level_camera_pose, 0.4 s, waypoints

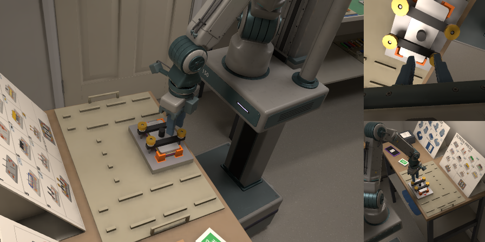R 71 640 698, -1 100 1, 55 0 83, 32. Base. Camera 746, 9 66 75, 99 -14 0
R518660425499600501555500583032 B500500500

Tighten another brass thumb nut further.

R515660423500600500473500596032
